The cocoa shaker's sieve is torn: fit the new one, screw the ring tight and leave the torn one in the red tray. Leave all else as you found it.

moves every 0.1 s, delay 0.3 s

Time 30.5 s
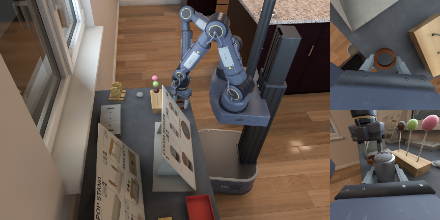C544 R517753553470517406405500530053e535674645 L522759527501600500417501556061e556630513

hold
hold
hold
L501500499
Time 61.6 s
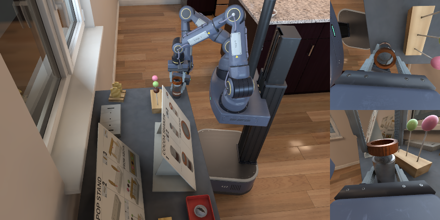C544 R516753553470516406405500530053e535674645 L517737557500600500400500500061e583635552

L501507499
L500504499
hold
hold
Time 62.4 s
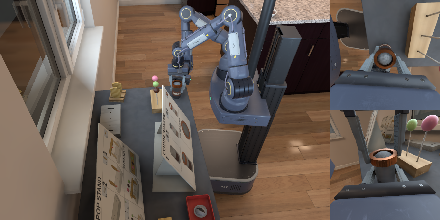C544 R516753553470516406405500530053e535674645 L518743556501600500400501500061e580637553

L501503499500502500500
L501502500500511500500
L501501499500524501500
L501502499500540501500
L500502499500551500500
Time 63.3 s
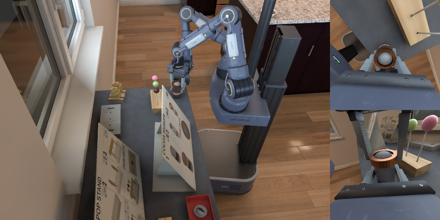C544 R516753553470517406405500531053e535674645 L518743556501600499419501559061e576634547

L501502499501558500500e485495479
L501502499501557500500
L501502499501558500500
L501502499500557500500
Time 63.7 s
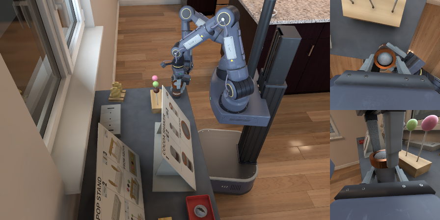C544 R516753553470517406405500531053e535674645 L518743556500600499490501599061e570630537

L501502499500559499500
L501502499500557499500
L501502499501557499500
L501502499500557499500e487503484
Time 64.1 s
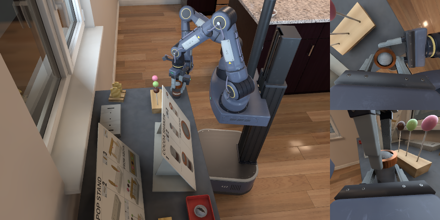C544 R516753553470517406405500531053e535674645 L518743556500600499568501574061e565629528

L501502499500558499500
L501502499500557499500
L501502499500557499500
L501502499500554499510
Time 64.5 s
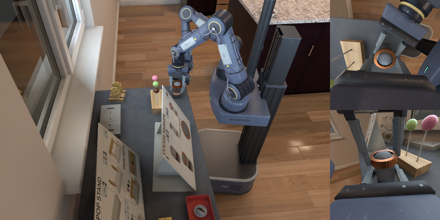C544 R516753553470517406405501531053e535674645 L518743556500600500600500499061e559629520

L501502499500535500509
L501501499500513500500
hold
L501500500500497499500
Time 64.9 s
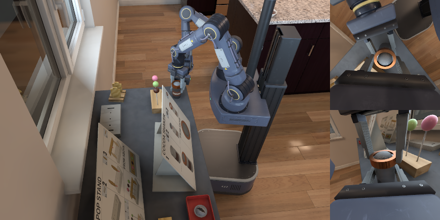C544 R516753553470517406405501531053e535674645 L517744556500600500571500430061e554631513

L501500500500477499500e505498510
L501500499500456500500
L501499500499445501500
L501499499499442500500
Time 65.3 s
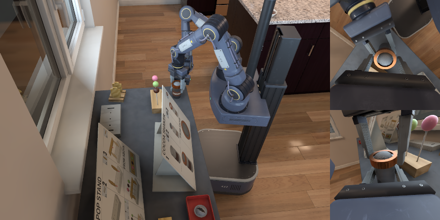C544 R516753553470517406405500531053e535674645 L517744556501600500571500429070e553631512

L501499500500442500500
L501500499500443500500
L501500499500443500500e513499520
L501499499500444500500
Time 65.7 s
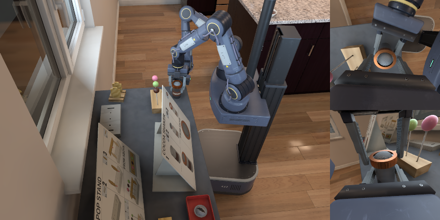C544 R516753553470517406405500531053e535674645 L518744556500600500600500501070e558630519

L501499500500443500500
L501500500500444500500
L501500500500443500500
L501500499500444500500
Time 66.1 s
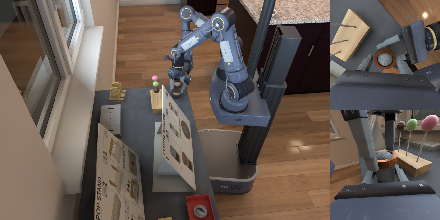C544 R516753553470517406405500531053e535674645 L518744556501600500566500576070e563629526

L501500499500444500500e515505525
L501499499500444500500
L501499499499443500500
L500500499500442500500
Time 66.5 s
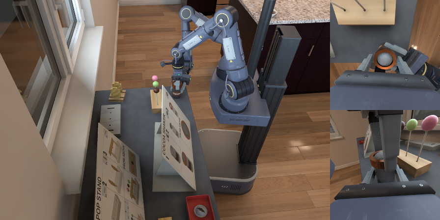C544 R516753553470517406405500531053e535674645 L518744556501600500488500599070e569630534

L500500500500443501500
L501500499500443500500
L501500499500444500500
L501500499500443500500e513517527
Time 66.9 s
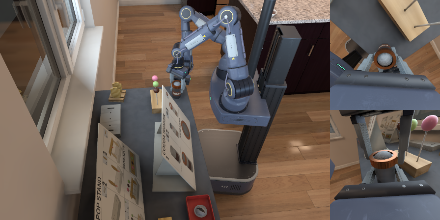C544 R516753553470517406405500530053e535674645 L517744556500600500418500557070e575633545

L501499499500443500500
L501499499500447500500
L501500499500467500500
L501500499500488500500
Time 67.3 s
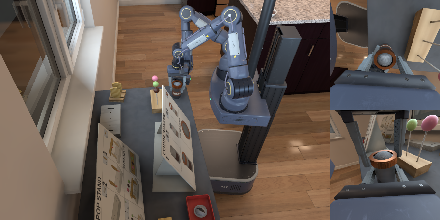C544 R516753553470517406405500530053e535674645 L518744556500600500403500478070e580639555

hold
L500500499500500500460
L500500500500501500460
L501499500500501500460
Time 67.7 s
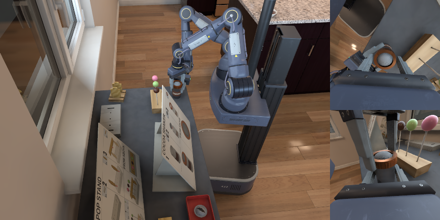C544 R516753553470517406405500530053e535674645 L518744556501600500419501441070e583643561

L501499499
L501499499500500501460
L501499499500500500490
L501499499500500500490
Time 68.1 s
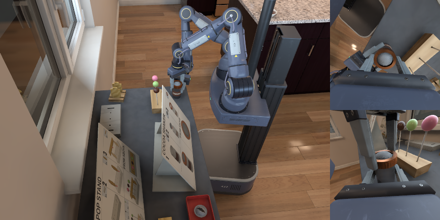C544 R516753553470517406405500530053e535674645 L518744557501600500419501441062e583643561

L501499499500500500490
hold
hold
hold
hold
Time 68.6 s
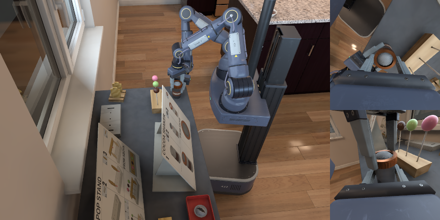C544 R516753553470517406405500530053e535674645 L518744557501600500419501441061e583643561

hold
L501499498500523500500
L501500498500546500500
L501500498500556500500e489485479
L501500498500557500500
L501500499500559500500
L500500499500557500500
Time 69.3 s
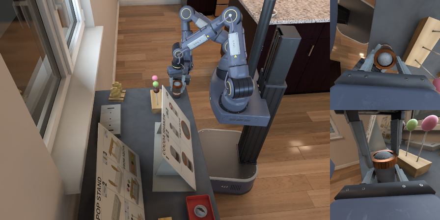C544 R516753553470517406405500531053e535674645 L518744557501600500402501479061e581640557

L500500499500556500500
L500500499501557500500
L500500499501557500500e486492477
L500500499501557500500
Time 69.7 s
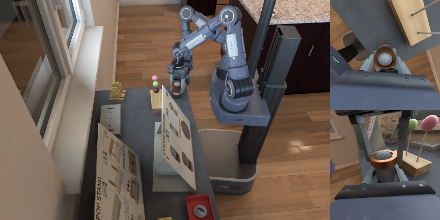C544 R516753553470517406405500531053e535674645 L518744557501600499420501560061e576634547

L500500499501556500500
L500500499500557500500
L501500499500557500500
L501500499501558500500
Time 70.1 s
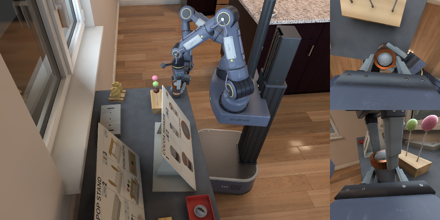C544 R516753553470517406405500531053e535674645 L518744556500600499491501600061e570631537

L501500499501557499500e486499481
L501500499500556499500
L501500500500557500500
L501500499500557500500
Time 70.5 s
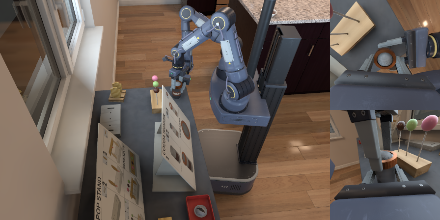C544 R516753553470517406405500531053e535674645 L518744556500600500568500573061e564629528

L501500499500556499500
L501500499500556499500
L501500499500556499500e488504486
L501500499500553500510
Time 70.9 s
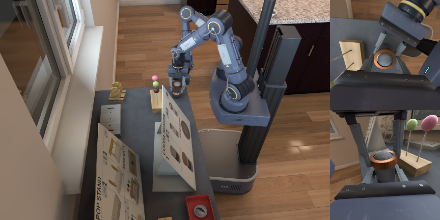C544 R516753553470517406405500531053e535674645 L518745556500600500600500498061e559630520

L501499499500535500509
L501499499499513499500
hold
hold
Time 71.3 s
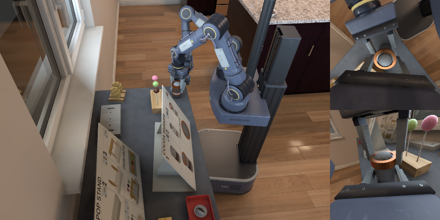C544 R516753553470517406405500531053e535674645 L518745556500600500570501429061e554631513

hold
L501500500500496500500
L501500500500477500500
L501500500500455500500
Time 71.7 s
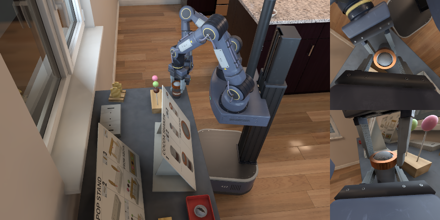C544 R516753553470517406405500531053e535674645 L518744556501600500567499426070e553631513

L501499500500445501500
L501499500500443501500
L501500499500443500500e513497519
L501500499500442500500
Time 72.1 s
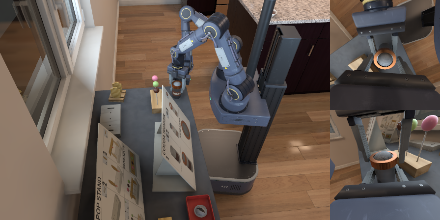C544 R516753553470517406405500531053e535674645 L518745556501600500592499461070e555631515

L500499500500442500500
L501499499500444500500
L501500499500444500500
L501500499500443500500e514502522
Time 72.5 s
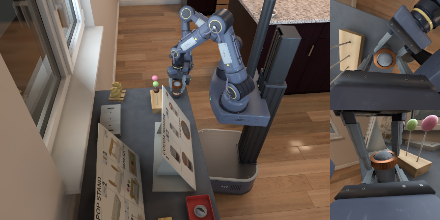C544 R516753553470517406405500530053e535674645 L518745556500600500590500543070e560629523

L500500500500444500500
L501499500500443500500
L501499499500443500500
L501500499500443500500
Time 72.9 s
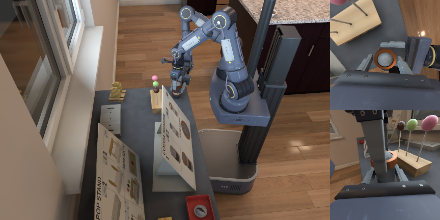C544 R516753553470517406405500530053e535674645 L518745556500600500530500595070e566630531

L501500499500442500500e514508526
L501500499500444500500
L501499499500444500500
L500500499500443500500
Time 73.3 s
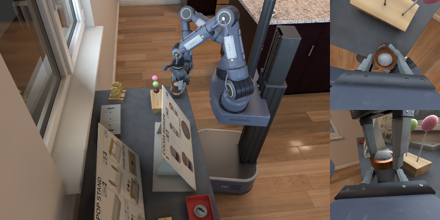C544 R516753553470517406405500530053e535674645 L518745556501600500448500586070e571631540

L501500499500443500500
L501500499499443500500e514517527
L501499499499443500500
L500499500500447501500
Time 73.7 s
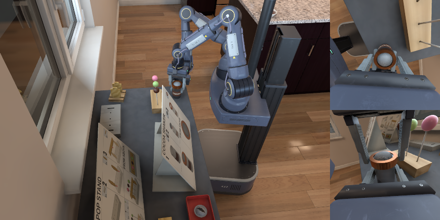C544 R516753553470517406405500530053e535674645 L517745556501600500402501520070e577636550

L500499500500467501500
L501500499500487500500
hold
L501500499500500500460
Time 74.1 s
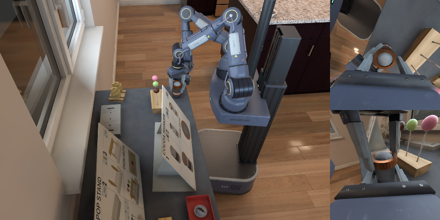C544 R516753553470517406405500530053e535674645 L518744556500600500417500445070e583642560

L501500499500500500460
L501499499500500500460
hold
L501499499500501500460
L501500499500501500490
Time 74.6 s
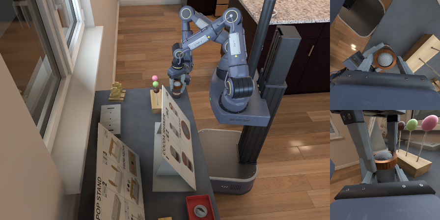C544 R516753553470517406405500530053e535674645 L518745556500600500419500441070e583644562

L501500499500500500490
L501500499500500500490
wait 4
L501500499500523500500
L501500499500546500500e491487483
L501500499501556500500
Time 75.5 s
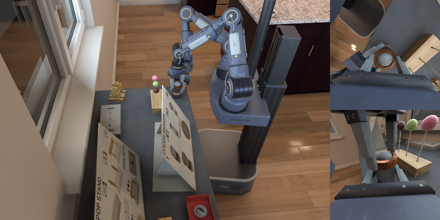C544 R516753553470517406405500530053e535674645 L518745556500600500419500441061e583643561

L501500499501556500500
L501500499500557500500
L501500499500557500500e486488477
L501500499501556499500
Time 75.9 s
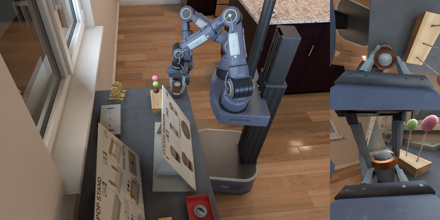C544 R516753553470517406405500531053e535674645 L518745556500600499400500491061e580639555

L501500499501557499500
L501500499500558499500
L501500499500558500500e486494479
L501500499500557499500
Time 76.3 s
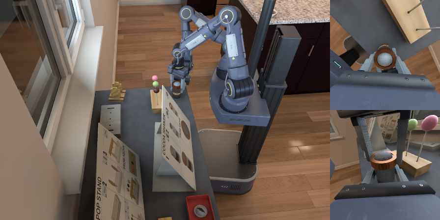C544 R516753553470517406405500531053e535674645 L518745556500600500426500567061e575633545

L501500499500557499500
L501500499500557500500
L501500499500557500500
L501500499500558499500
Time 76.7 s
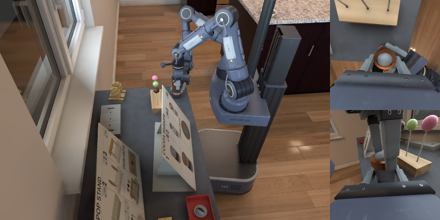C544 R516753553470517406405500531053e535674645 L518745556500600500501500600061e569630535

L501500499500555500500e487501484
L501500499500550500500
L501500499500541500500
L501500499500534500500
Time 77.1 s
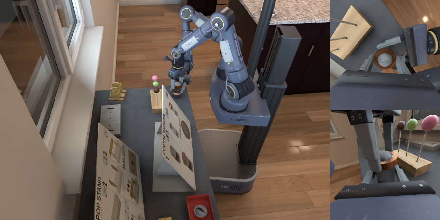C544 R516753553470517406405500531053e535674645 L518745556500600500575500566061e562629526

L501500499500528500500
L501499499500525500500
L501499499500525500500
L501499499500525500500
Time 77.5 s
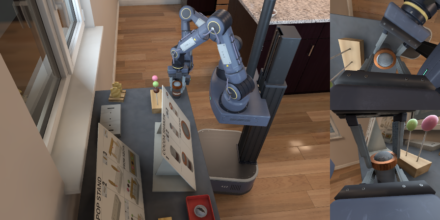C544 R516753553470517406405500531053e535674645 L518745556500600500600500509061e558630520

L501499499500524500500
L501499499500515500500
hold
hold
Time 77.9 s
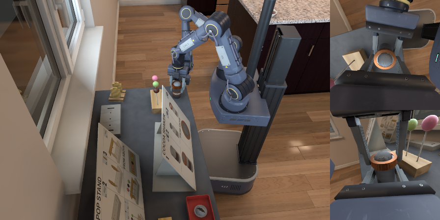C544 R516753553470517406405500531053e535674645 L518745556500600500596500472061e556630517

R501499500500500500500
hold
hold
R501500499
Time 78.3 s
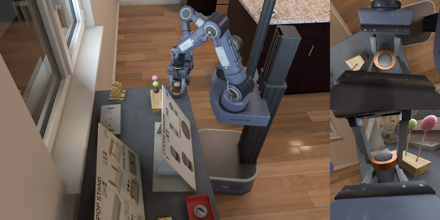C544 R516753553468517407405500532053e535674645 L518745556500600500592500461061e555630516

R501499499500500500500
R501499500
hold
hold
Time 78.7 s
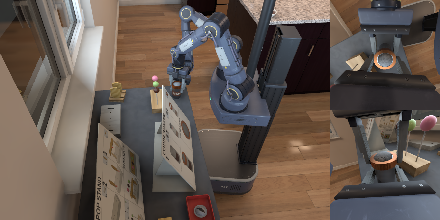C544 R516753553467517407406500533053e535674645 L518745556500600500592500460061e555630516

R501500499500500500531
hold
hold
R501499500500499500500
hold
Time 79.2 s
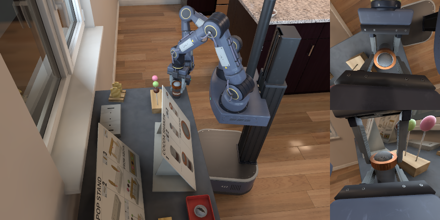C544 R516753553467517407406500534054e535674646 L518745556500600500592500460061e555630516

hold
hold
R502499502500499500500 L500496500
R504498508500498500500 L500491500500499500500
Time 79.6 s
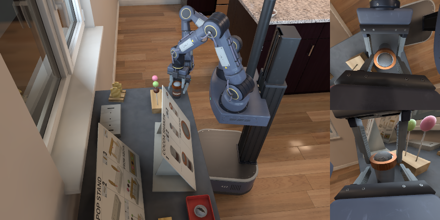C544 R516753553468517407406500533084e535674646 L518745556500600500591500459061e555630516

R508496518500498500500 L501479499500495500500
R511492528 L500465499500491500500
R513488535 L499453499500488500500
R514485539 L497446498500485500500
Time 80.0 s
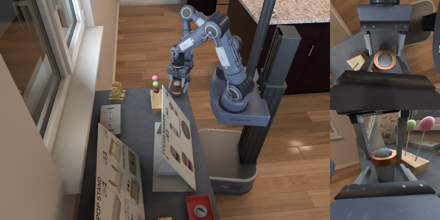C544 R517752556469517406405500531084e536673646 L518743556500600500592499461061e556630515

R514483539 L495444497500484500500
R513482536 L492444496500483500500
R509485527 L488448493500483500500
R506490518 L483450491500483500500
